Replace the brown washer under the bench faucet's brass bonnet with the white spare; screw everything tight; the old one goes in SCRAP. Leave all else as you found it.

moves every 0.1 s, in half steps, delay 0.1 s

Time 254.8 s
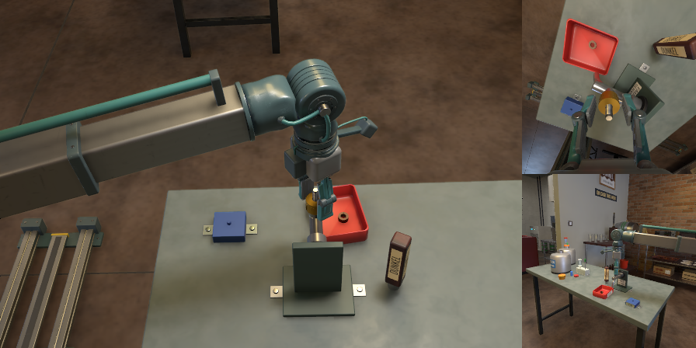C546 R508696421500600500555500416043e483641415

R500500500500362500500
R500500500500358500500
R500500500500358500500
R500500500500356500500
R500500500500356500500
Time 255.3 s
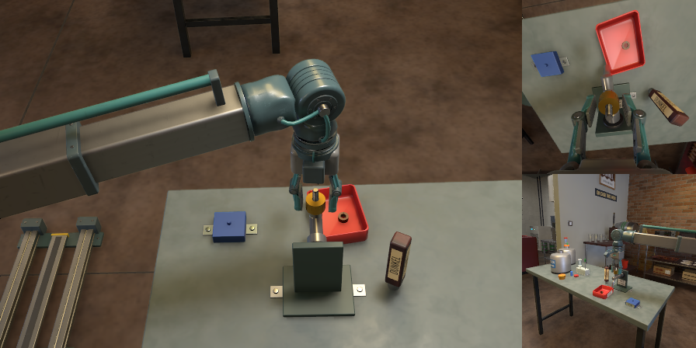C546 R508696421500600500600500497043e483641415

R500500500500356500500
R500500500500356500500
R500500500500356500500
R500500500500356500500
R500500500498356501500
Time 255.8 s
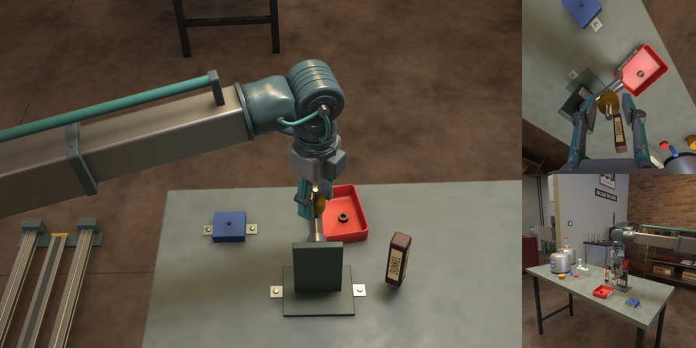C546 R508696421500600500555500584043e483641415

R500500500498356501500
R500500500500356500500
R500500500500356500500
R500500500500356500500
R500500500500356500500
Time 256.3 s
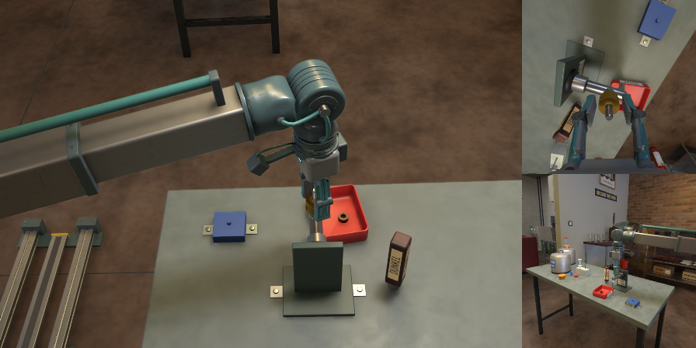C546 R508696421500600500458500591043e483641415

R500500500500356500500
R500500500500356500500
R500500500500356500500
R500500500500356500500
R500500500500356500500
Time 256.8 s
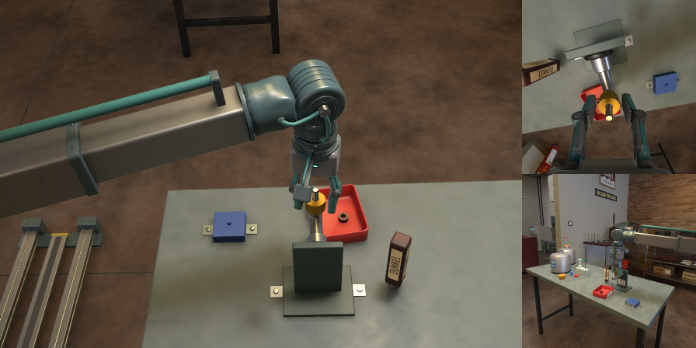C546 R508696421500600500401500512043e483641415

R500500500500356500500
R500500500500356500500
R500500500500356500500
R500500500500356500500
R500500500500360500500
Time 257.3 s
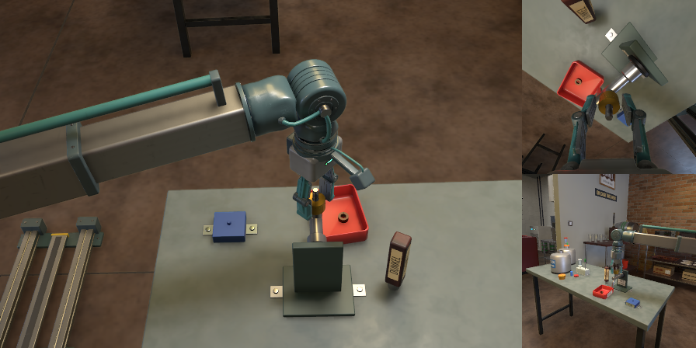C546 R508696421500600500438500422043e483641415

R500500500500388500500
R500500500500420500500
R500500500500454500500
hold
hold
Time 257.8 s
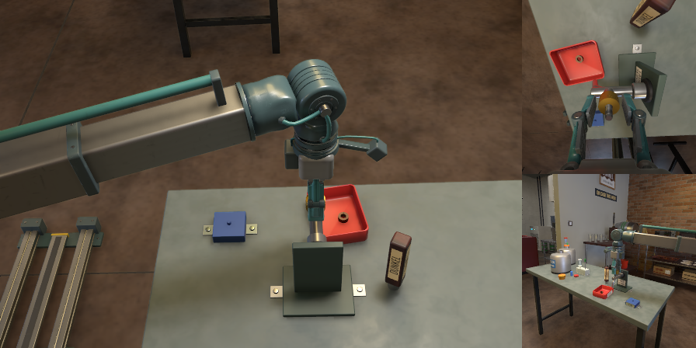C546 R508696421500600500497500400043e484641415

R500500500500498500460
R500500500500500500460
R500500500500500500460
hold
R500500500500500500465
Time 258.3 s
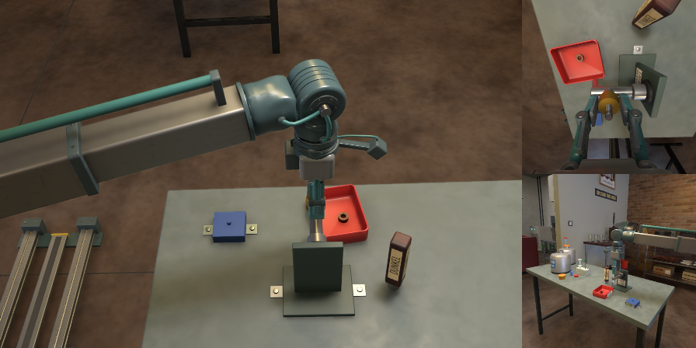C546 R508696421500600500499500400031e484641415

hold
hold
hold
R500500500500504500500
R500500500500520500500
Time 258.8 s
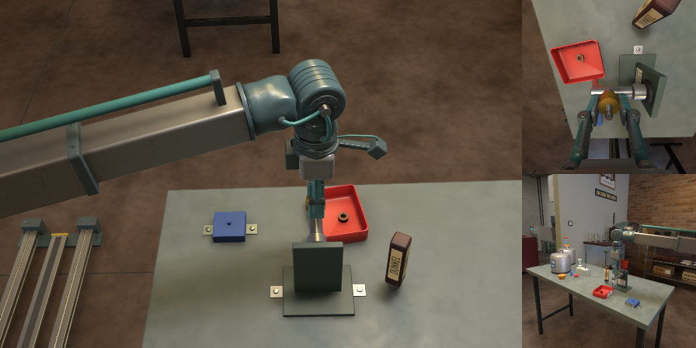C546 R508696421500600500499500400030e484641415

R500500500500542500500
R500500500500578500500
R500500500500608500500
R500500500500630500500
R500500500500638500500
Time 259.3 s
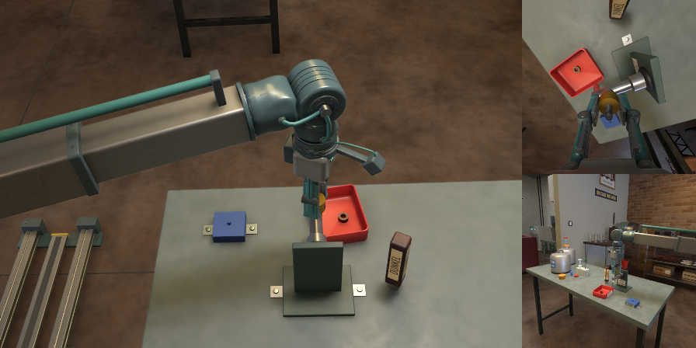C546 R508696421500600500455500411030e484641415

R500500500500642500500
R500500500500642500500
R500500500500642500500
R500500500500642500500
R500500500500642500500
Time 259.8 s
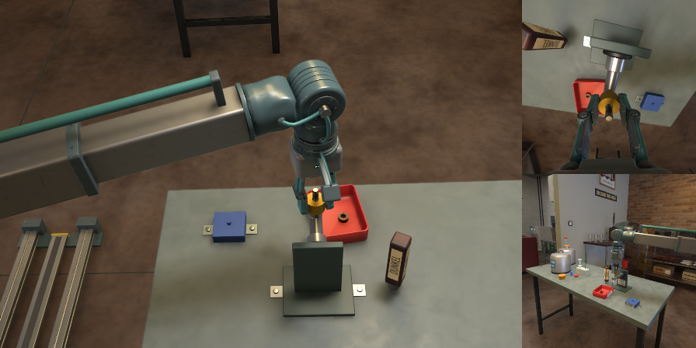C546 R508696421500600500401500489030e483641415

R500500500500644500500
R500500500500644500500
R500500500500644500500
R500500500500642500500
R500500500500642500500
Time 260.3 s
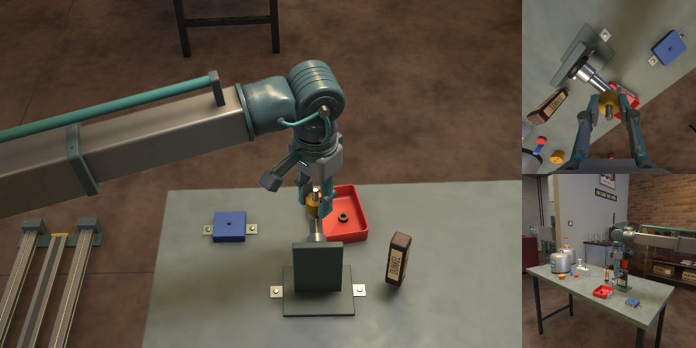C546 R507696421500600500438500578030e483641415

R500500500500642500500
R500500500500644500500
R500500500500644500500
R500500500500644500500
R500500500500642500500
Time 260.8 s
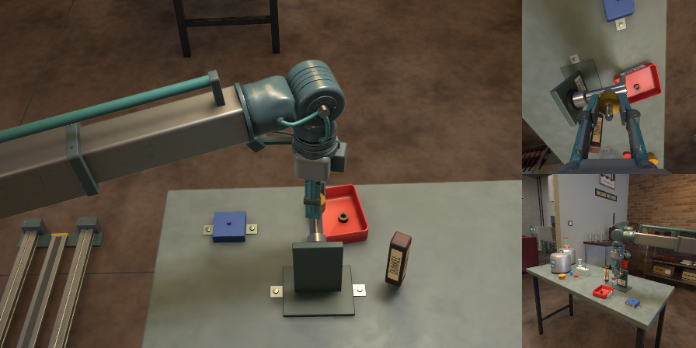C546 R507696421500600500533500594030e483641415

R500500500500642500500
R500500500500644500500
R500500500500642500500
R500500500500628500500
R500500500500614500500
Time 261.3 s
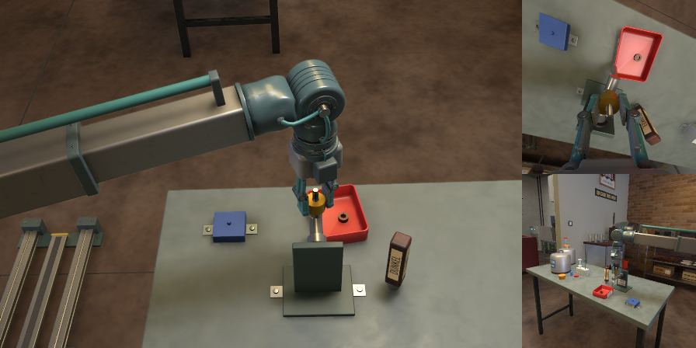C546 R507696421500600500596500527030e483641415

R500500500500600500500
R500500500500590500500
R500500500500576500500
R500500500500564500500
R499500498500548500500
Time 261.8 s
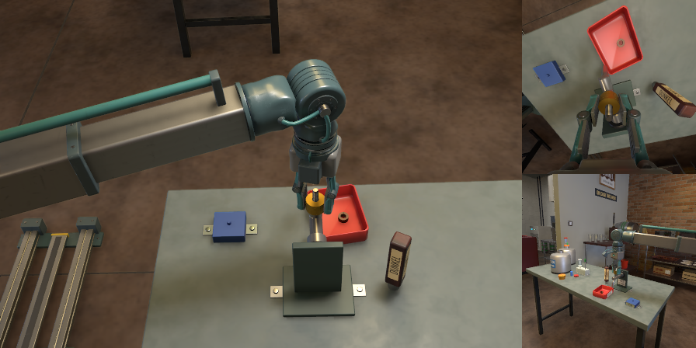C546 R508696421500600500595500468031e483641415

hold
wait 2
R500500500
hold
R500500500500508500515
hold
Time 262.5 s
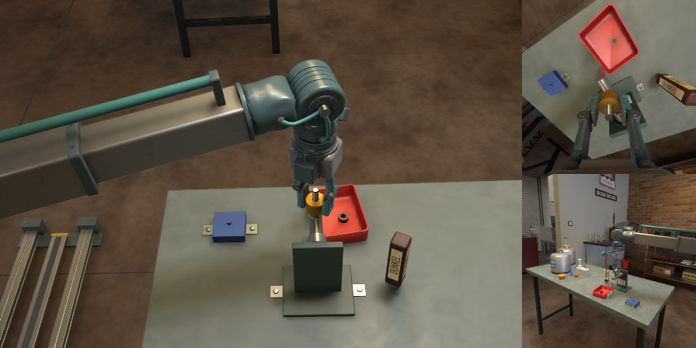C546 R508696421500600500589500455031e483641415

hold
hold
hold
hold
hold
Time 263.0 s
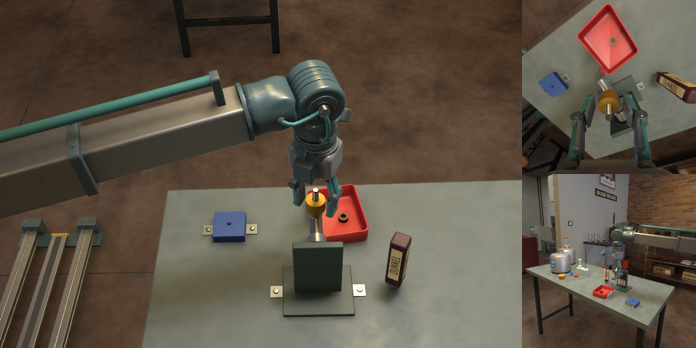C546 R508696421500600500588500452046e483641415

hold
R500492500500480500500
R500482500500456500500
R500468500500424500500
R500458500500400500500
R500450500500382500500
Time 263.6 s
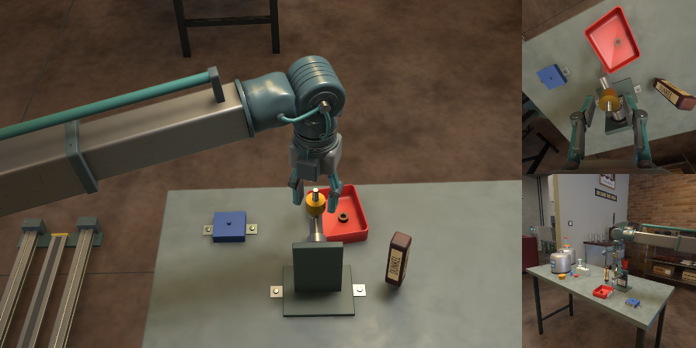C546 R508694421500600500596500470046e483639415

R500446500500374500508
R505436497500372500500
R514428492500374500500
R535430481500372500500
R557438467500370500500
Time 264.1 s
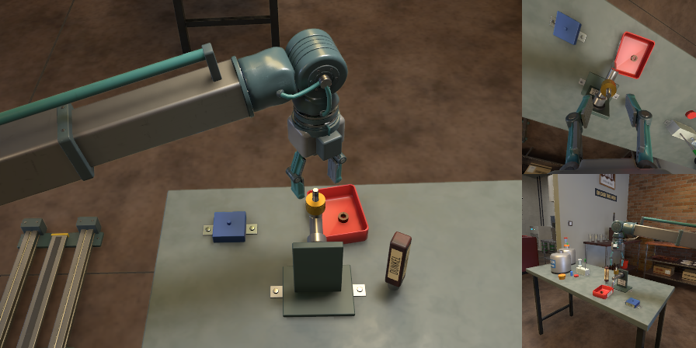C546 R508682420500600500585500553054e484629415

R578460455498368501500
R590480447498368501500
R594502447500366500500
R594520447500366500500
R588540448500366500500
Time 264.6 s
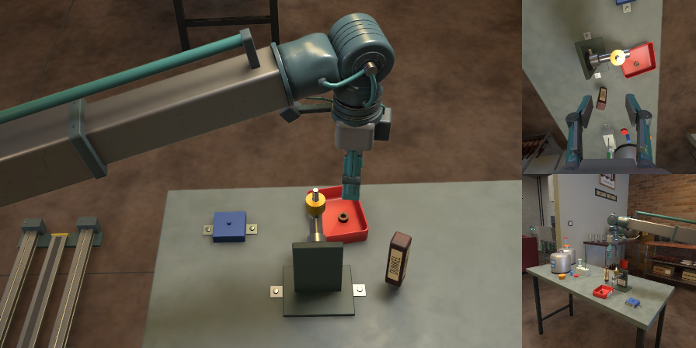C546 R523674412500600500509500600054e499622408

R581554453500368500500
R564566463500378500500
R547568473500392500500
R527560486499418498500
R512548493499444498500
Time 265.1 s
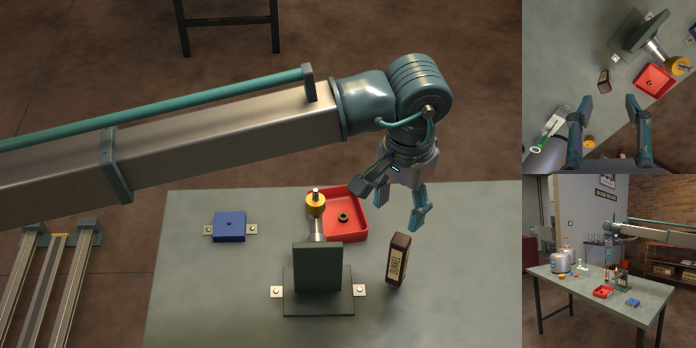C546 R538685403500600500428499569054e514631400

R504528495
R502514499500486500500
hold
R500502500
hold
